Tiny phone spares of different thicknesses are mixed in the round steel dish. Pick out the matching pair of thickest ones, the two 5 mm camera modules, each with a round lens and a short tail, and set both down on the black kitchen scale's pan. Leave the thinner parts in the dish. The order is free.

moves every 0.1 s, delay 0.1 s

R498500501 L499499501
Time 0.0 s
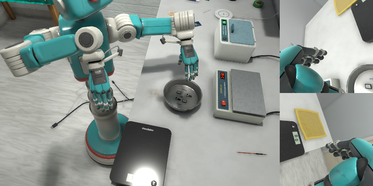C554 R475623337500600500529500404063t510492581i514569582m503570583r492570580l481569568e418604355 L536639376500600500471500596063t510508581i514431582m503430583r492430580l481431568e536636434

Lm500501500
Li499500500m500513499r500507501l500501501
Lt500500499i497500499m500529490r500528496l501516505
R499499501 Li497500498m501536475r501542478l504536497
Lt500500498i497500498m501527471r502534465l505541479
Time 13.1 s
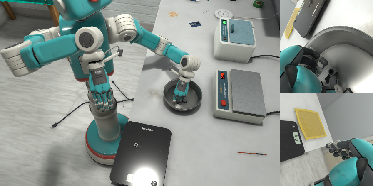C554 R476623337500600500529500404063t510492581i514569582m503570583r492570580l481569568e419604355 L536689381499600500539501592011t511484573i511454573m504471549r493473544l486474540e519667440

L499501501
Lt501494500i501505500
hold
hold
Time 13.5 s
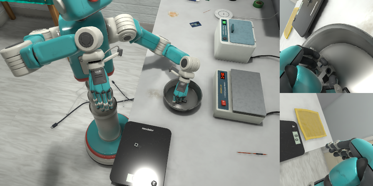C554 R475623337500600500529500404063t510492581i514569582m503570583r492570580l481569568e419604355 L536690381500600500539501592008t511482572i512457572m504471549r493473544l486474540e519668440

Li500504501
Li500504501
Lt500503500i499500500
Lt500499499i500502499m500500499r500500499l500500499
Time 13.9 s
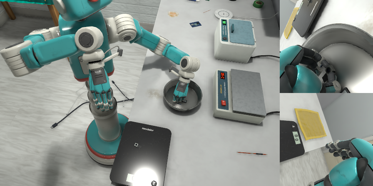C554 R475623337500600500529500404063t510492581i514569582m503570583r492570580l481569568e419604355 L536690381500600500539501592004t511479572i512461573m504471549r493473544l486474540e519668440

Lm500500498r500500498l500500498
L499499501t500496499i500504499
L499496501m500500498r500500498
L499493500m500500498r500500498l501500498
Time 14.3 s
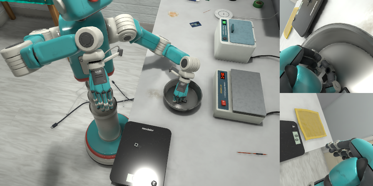C554 R476623337500600500529500404063t510492581i514569582m503570583r492570580l481569568e419604355 L536690381500600500539500592003t511479571i512461572m504471547r493473542l486474538e519668440

L498489500
L498486501
L499484501t501496499i501504499m500500498r500499499l500499499
L499483501
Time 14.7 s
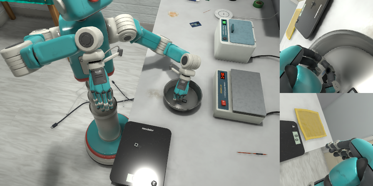C554 R476623337500600500529500404063t510492581i514569582m503570583r492570580l481569568e419604355 L536686381500600500539501592003t511479572i512461572m504471546r494474540l486474536e520667440

L499482501
L498484501
L498490501
hold
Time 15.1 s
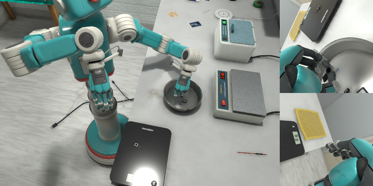C554 R476623337500600500529500404063t510492581i514569582m503570583r492570580l481569568e419604355 L536679381500600500539500592003t511479572i512462573m504471544r494473540l486473535e523664440

hold
L499499501
hold
L495497495
L489494484
L482492472
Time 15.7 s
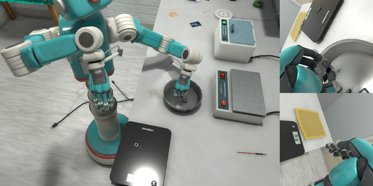C554 R476623337500600500529500404063t510492581i514569582m503570583r492570580l481569568e419604355 L536679380499600500539501592003t511479572i512462573m504471544r494473540l486473535e523664439

L476493462
L472494457e508495463
L471497455e502500457
L471499454e496503453
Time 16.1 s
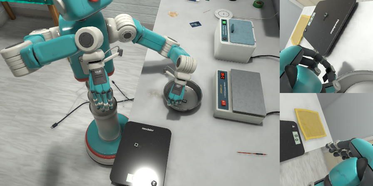C554 R476623337500600500529500404063t510492581i514569582m503570583r492570580l481569568e418604355 L526676363500600500539500592003t511479572i512462573m504471544r494473540l486473535e527662424

L472500455e491504452
L472500457e486504453
L474500460
L477503465
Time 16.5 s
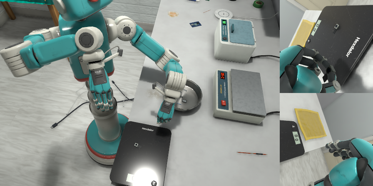C554 R476623337500600500529500404063t510492581i514569582m503570583r492570580l481569568e419604355 L517676346500600500539500592003t511479572i512462573m504471544r494473540l486473535e524663410

L480508471
L484514478
L490519485
L494520492
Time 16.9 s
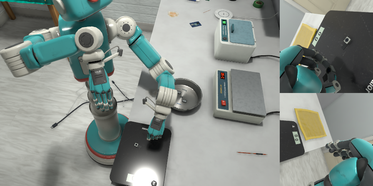C554 R475623337500600500529500404063t510492581i514569582m503570583r492570580l481569568e419603355 L508681332500600500539500592003t511479572i512462573m504471544r494473540l486473535e517664397

L497518498i500505498r500500499
L498514500
L499510501
L499506501
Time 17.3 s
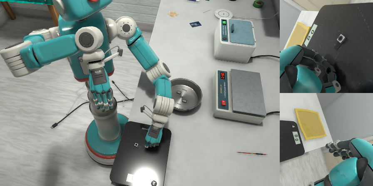C554 R476623337500600500529500404063t510492581i514569582m503570583r492570580l481569568e419603355 L507688330500600500539500592003t511479572i512462573m504471544r494473539l486473535e516666398

hold
hold
Lt501497499i501503498
Lt500499500i500501500
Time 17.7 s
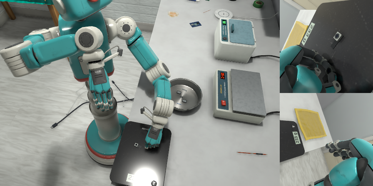C554 R475623337500600500529500404063t510492581i514569582m503570583r492570580l481569568e419604355 L507689330500600499539501592003t511480572i512462573m504471544r494473539l486473535e516666398

Lt500501500i500499500
Lt500503500i500497500
Lt499505500i499495500
Lt499509500i498490500m500500502r500500501l500500501
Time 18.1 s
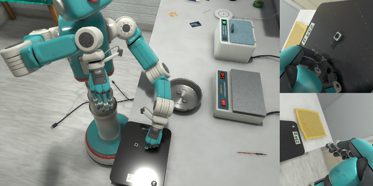C554 R476623337500600500529500404063t510492581i514569582m503570583r492570580l481569568e419604355 L507689330500600500539501592005t511481572i512460572m504471544r494473539l486473535e516666398

Lt499509500i498489500m500500504l500500502
Lt499507500i498490500
L499498502t499504500m500500503r500500501l500500502
L498490502t500500501r500501504l500501502
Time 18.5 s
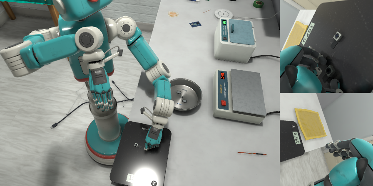C554 R476623337500600500529500404063t510492581i514569582m503570583r492570580l481569568e419604355 L508689330500600500539501592019t510489572i511450572m504471547r494473540l486473537e516666398

L498480502t501495500i501504500r500501503
L497467506t501493499i501507499m500500498r499500500l500500499
L497459510t500498500i500501500m500500501r500500501l500500501
L495459515t500496500i500503500m500500499r500499500l501500500
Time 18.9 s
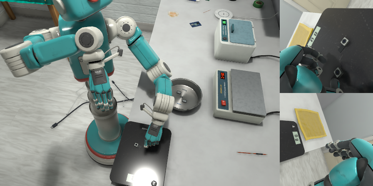C554 R476623337500600500529500404063t510492581i514569582m503570583r492570580l481569568e419604355 L507682331500600500539501592016t511487572i511451572m504471548r494474543l486474538e517664397

L495464517t500501501i500499501m500500501r500500502l501500501
L495472516t500499500i500504500r500500501
L495479513t500502500i500499500
L496488508t500501500i500499500
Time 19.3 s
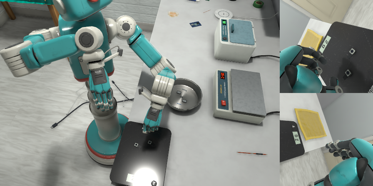C554 R476623337500600500529500404063t510492581i514569582m503570583r492570580l481569568e419604355 L506667337500600499539501592013t511485572i511453573m504471548r493473544l486474539e520660397

hold
hold
L499500501
hold
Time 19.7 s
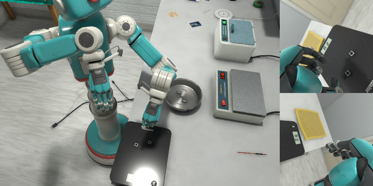C554 R476623337500600500529500404063t510492581i514569582m503570583r492570580l481569568e419604355 L505664339500600499539501592015t510486572i511452573m504471549r494473544l486474539e521659397

hold
hold
hold
hold
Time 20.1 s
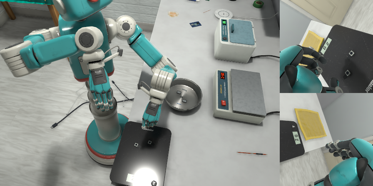C554 R476623337500600500529500404063t510492581i514569582m503570583r492570580l481569568e419604355 L505664339500600500539501592015t510486572i511452573m504471549r494473544l486474539e521659397

hold
hold
hold
hold
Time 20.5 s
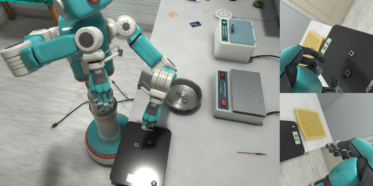C554 R476623337500600500529500404063t510492581i514569582m503570583r492570580l481569568e419604355 L505664339500600500539501592015t510486572i511452573m504471549r494473544l486474539e521659397

done
